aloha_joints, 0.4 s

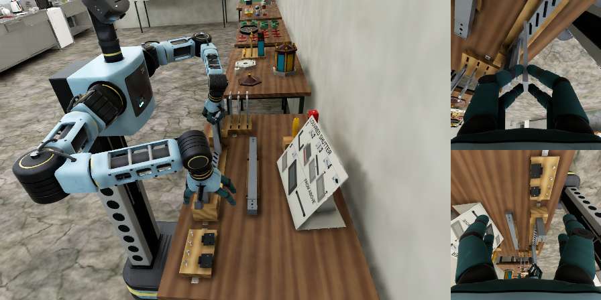R joints 123 90 -122 110 -73 84 20, 398 -364 340, 0 31 -95, -100 1 0, 112, tips 19 -66 131, 19 66 131, -19 66 131, -19 -66 131. L joints 91 46 -106 122 90 -96 114, 333 199 265, -21 29 -93, -79 -61 -2, 2, tips 19 8 131, 19 -10 131, -19 -9 131, -19 10 131. Torso joints 802. Base. Camera 527 -900 892, -11 80 -59, 99 8 -8
[1.589, 0.807, -1.851, 2.128, 1.568, -1.679, 1.983, 0.02, 0.019, 0.008, 0.131, 0.019, -0.010, 0.131, -0.019, -0.009, 0.131, -0.019, 0.010, 0.131, 2.140, 1.569, -2.137, 1.922, -1.271, 1.459, 0.349, 1.00, 0.019, -0.066, 0.131, 0.019, 0.066, 0.131, -0.019, 0.066, 0.131, -0.019, -0.066, 0.131, 0.802, 0.000, 0.000, 0.000]

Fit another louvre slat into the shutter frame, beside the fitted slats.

[1.565, 1.063, -1.906, 2.318, 1.419, -1.610, 1.933, 0.00, 0.018, -0.003, 0.125, 0.019, 0.007, 0.122, -0.019, 0.012, 0.121, -0.019, -0.010, 0.121, 2.137, 1.562, -2.140, 1.912, -1.269, 1.456, 0.344, 1.00, 0.019, -0.066, 0.131, 0.019, 0.066, 0.131, -0.019, 0.066, 0.131, -0.019, -0.066, 0.131, 0.802, 0.000, 0.000, 0.000]
